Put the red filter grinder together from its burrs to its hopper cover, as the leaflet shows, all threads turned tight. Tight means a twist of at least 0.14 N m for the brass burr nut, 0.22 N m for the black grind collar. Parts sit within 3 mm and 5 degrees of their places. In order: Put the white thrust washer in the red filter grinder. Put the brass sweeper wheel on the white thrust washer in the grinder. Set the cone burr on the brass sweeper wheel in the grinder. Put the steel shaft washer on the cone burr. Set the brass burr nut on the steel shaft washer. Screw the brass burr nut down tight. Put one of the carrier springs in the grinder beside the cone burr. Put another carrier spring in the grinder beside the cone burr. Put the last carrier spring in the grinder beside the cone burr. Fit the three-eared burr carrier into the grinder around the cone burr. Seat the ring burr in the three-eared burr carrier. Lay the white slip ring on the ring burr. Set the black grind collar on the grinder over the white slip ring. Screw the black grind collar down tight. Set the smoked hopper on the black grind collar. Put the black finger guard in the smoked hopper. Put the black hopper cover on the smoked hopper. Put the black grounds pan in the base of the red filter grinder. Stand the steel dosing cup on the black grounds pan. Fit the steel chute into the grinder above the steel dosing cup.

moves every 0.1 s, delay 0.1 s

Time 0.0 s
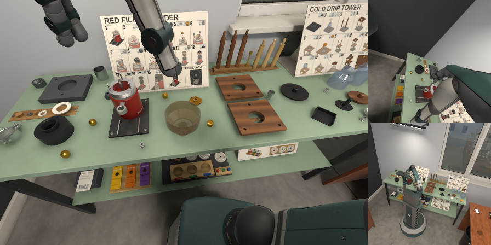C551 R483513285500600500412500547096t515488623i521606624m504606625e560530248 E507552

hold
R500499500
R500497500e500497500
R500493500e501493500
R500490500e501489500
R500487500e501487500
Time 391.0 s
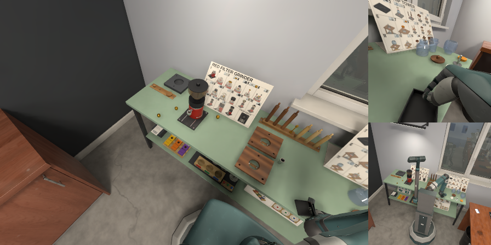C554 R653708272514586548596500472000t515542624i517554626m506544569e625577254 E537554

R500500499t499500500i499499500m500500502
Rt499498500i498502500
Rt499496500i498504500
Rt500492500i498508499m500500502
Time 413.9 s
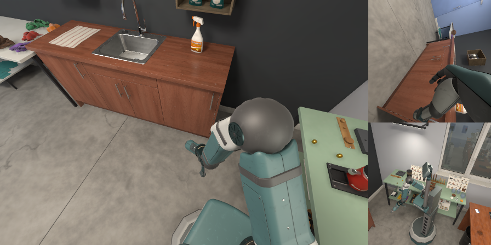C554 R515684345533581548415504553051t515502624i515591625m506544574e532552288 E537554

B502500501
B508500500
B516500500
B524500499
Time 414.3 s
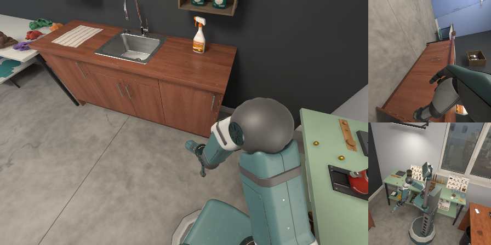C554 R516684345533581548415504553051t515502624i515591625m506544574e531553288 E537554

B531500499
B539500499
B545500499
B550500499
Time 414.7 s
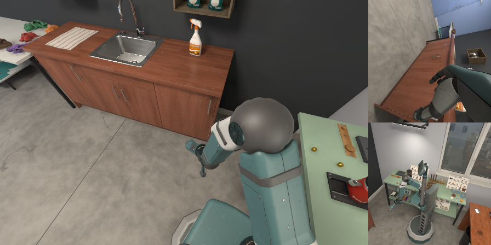C554 R516684345533581548415504553051t515502624i515591625m506544574e530553286 E537554

B555500500
B560500500
B565500499
B568500499
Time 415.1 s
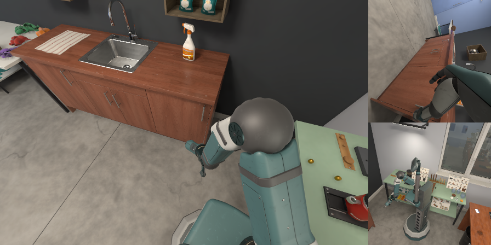C554 R516684345533581548415504553051t515502624i515591625m506544574e529552285 E537554

B569500499
B571500499
B572500499
R501500500 B571500500
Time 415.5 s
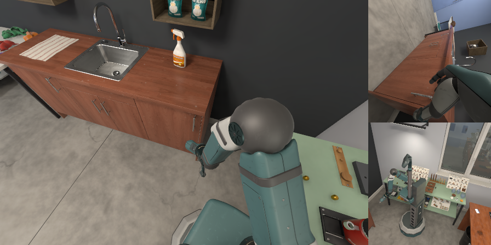C554 R516684345533581548415504553051t515502624i515591625m506544574e531553288 E537554

B570500500
B569500499
B566500499
B562500499
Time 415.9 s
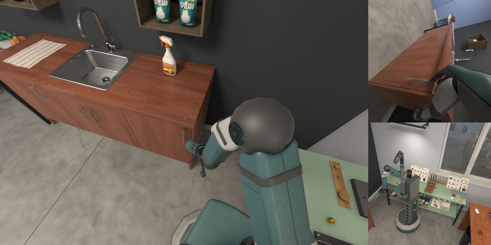C554 R516684345533581548415504553051t515502624i515591625m506544574e531552288 E537554

B557500499
B552500500
B546500500
B541500500
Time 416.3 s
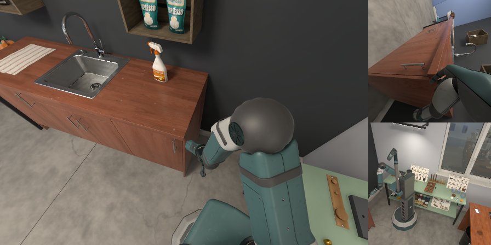C554 R516684344533581548415504553051t515502624i515591625m506544574e530552285 E537554

B534500499
B527500499
B519500500
B511500500
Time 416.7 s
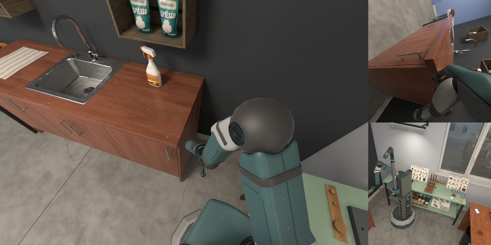C554 R516684344533581548415504553051t515502624i515591625m506544574e530552287 E537554

hold
hold
hold
E493500
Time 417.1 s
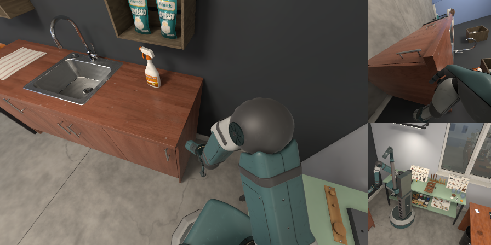C554 R516684345533581548415504553051t515502624i515591625m506544574e531552288 E537554

E477500
E452500
E423500
E395500
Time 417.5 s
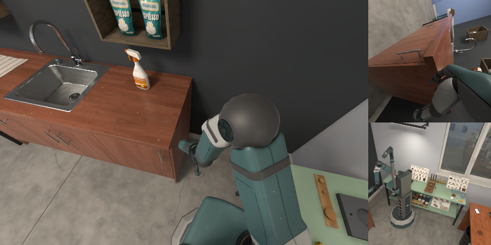C554 R502684346527581552409504542051t515502624i515591625m506544574e524552291 E530554

E371500
E352500
E338500
E330500
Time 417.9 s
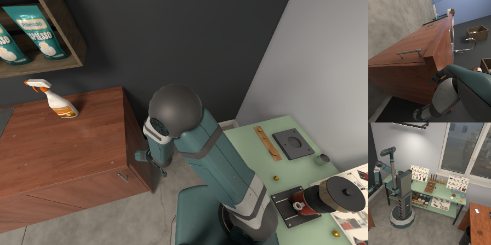C554 R441684330496581558401504487051t515502624i515591625m506544574e489552296 E498554

E329500
E334500
E345500
E362500
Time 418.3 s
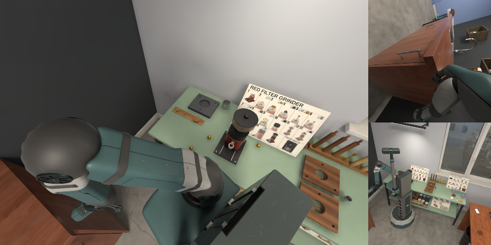C554 R390684266458581540435504424051t515502624i515591625m506544574e449552273 E455554

E385500
E411500
E441500
hold
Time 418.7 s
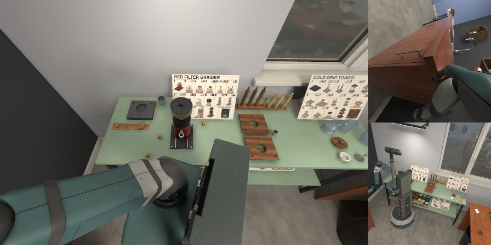C554 R387684211444581515479504402051t515502624i515591625m506544574e436552245 E427554

hold
hold
hold
hold
hold
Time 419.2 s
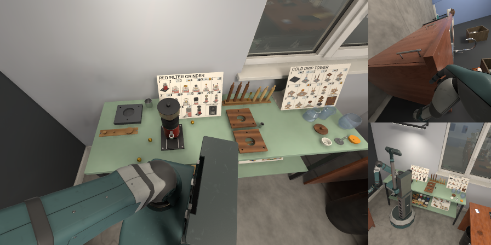C554 R389684203443581511486504401051t515502624i515591625m506544574e435552240 E423554

hold
R500486501
R499471503500501500500
R497458508500502500500
R494452515500504500500
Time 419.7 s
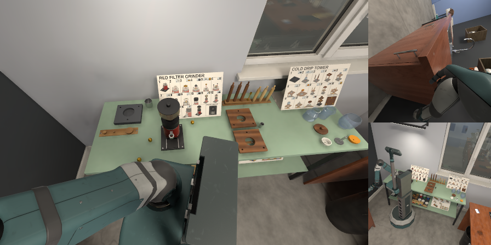C554 R389676204443581511485503401051t515502624i515591625m506544574e439548244 E423554

R490454524500506500500
R486460533500508501500t500501500i500499500
R483467541500510501500
R480476547501512501500
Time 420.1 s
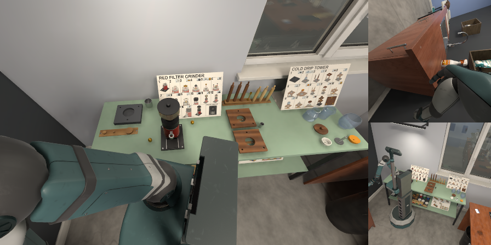C554 R385657215444581516476503403050t515502624i515591625m506544574e451535259 E423554

R478484551501513501500t500501500
R478491553501513501500
R478496554501514502500
R478500555501514502500
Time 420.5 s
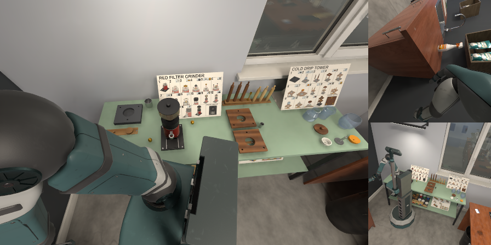C554 R376651236447580527458503409049t515503624i515590625m506544574e456531269 E423554

R480502556501514501500
R483502557501514501500
R487502558501514501500
R490503559501514501500
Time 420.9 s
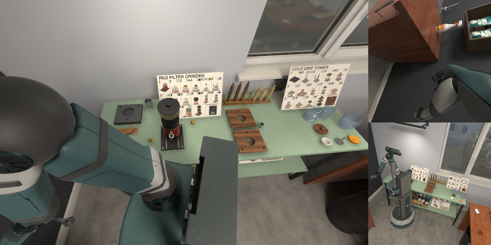C554 R369651259452579538440502420049t515503624i515590625m506544574e454531274 E423554

R494503560501514502500
R497502560501514502500
R501502560501514501500
R504503560501514501500
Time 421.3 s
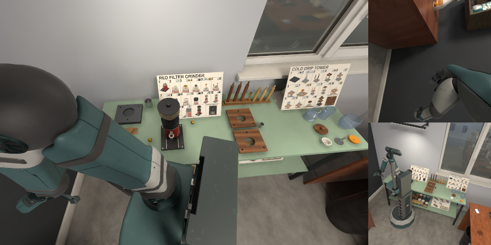C554 R368652283460578547425502434049t515503624i515590625m506544574e453532280 E423554

R507503559502514501500
R509503559502514500500
R512502559501515500500
R514502558501515501500
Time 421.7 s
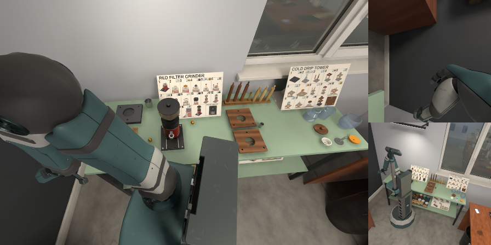C554 R371653307470577556413502451049t515503624i515590625m506544574e452532286 E423554

R516502558502514501500
R518502557502514500500
R519502556501514500500
R521503556501514500500
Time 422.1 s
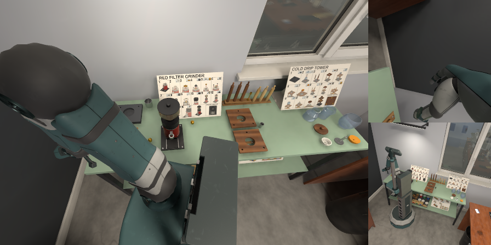C554 R378653330482576562405502470049t515503624i515590625m506544574e452532292 E423554

R522503556502514500500
R523502556502514501500
R524502555502514500500
R524502555502513500500
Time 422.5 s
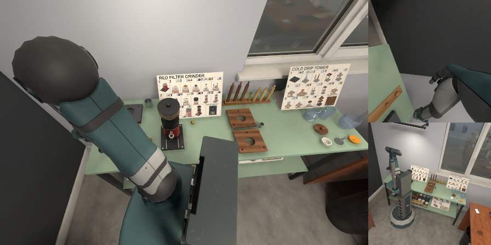C554 R387654353494576565400501490049t515503624i515590625m506544574e453534299 E423554

R523502555502513500500
R524503555501513500500
R525503554501512500500
R526502554502511500500
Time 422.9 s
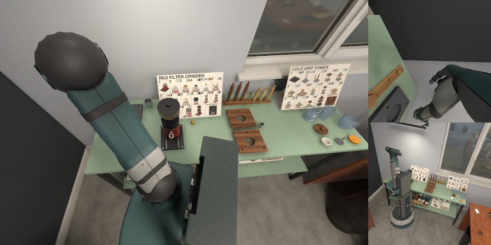C554 R397655375507575566400501509049t515503624i515590625m506544574e453536308 E423554

R526502553502511500500
R526503553502511500500
R527503553502510499500
R528503552502509499500
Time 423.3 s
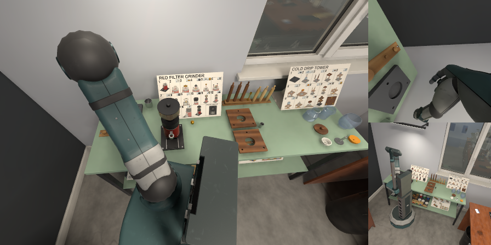C554 R408656397517573566403501524049t515503624i515590625m506544574e454540317 E423554

R529503551502509500500
R529504551502509500500
R530506550502509500500
R531510548502508499500
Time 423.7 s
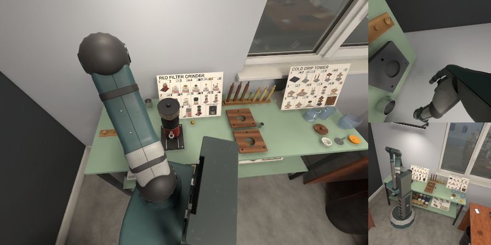C554 R420657419526572564407500537049t515503624i515590625m506544574e456545328 E423554

R529518545502507499500
R526527541502506500500
R522539534502505500500
R517547527501504500500
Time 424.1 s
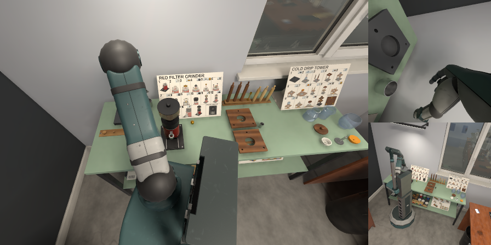C554 R430664435533571563411500546049t515503624i515590625m506544574e458554340 E423554

R512551518
R507552510501501500500
R504545505
R501533502501500500500
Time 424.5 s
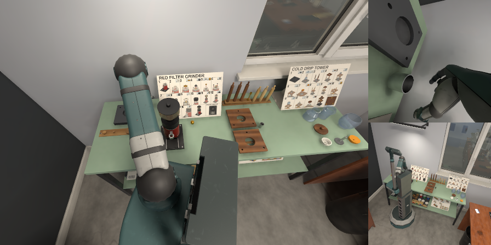C554 R436687444536570562413500550049t515503624i515590625m506544574e458571352 E423554

R500518500
hold
hold
hold
R494506497500499500500t500501500i500498500
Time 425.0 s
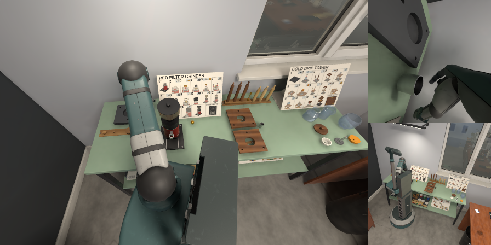C554 R436693444536570562413500550049t515503624i515590625m506544574e457578356 E423554

R490511494500498500500t500506500i500494500
R491515495t500503500i500497500
R493516497500499500500t500507500i500493500
R496517498t500499500i500501500
